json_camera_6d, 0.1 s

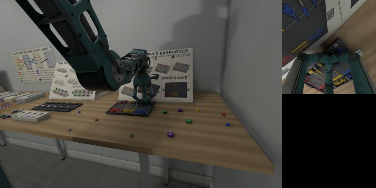R 17 43 667, 10 95 31, -4 31 -95, 0, tips 0 -7 135, 6 4 136, -6 3 135. Base. Camera 255, -10 -95 -30
{"arm": {"position": [0.017, 0.043, 0.667], "rotation": [0.995, -0.079, -0.066, -0.039, 0.312, -0.949], "gripper": 0.000, "thumb": [0.000, -0.007, 0.135], "index": [0.006, 0.004, 0.136], "middle": [-0.006, 0.003, 0.135]}, "base": [0.000, 0.000, 0.000]}

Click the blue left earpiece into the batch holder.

{"arm": {"position": [0.017, 0.042, 0.667], "rotation": [0.995, -0.078, -0.067, -0.040, 0.304, -0.952], "gripper": 0.001, "thumb": [0.000, 0.005, 0.127], "index": [-0.009, -0.005, 0.123], "middle": [0.010, -0.006, 0.122]}, "base": [0.000, 0.000, 0.000]}
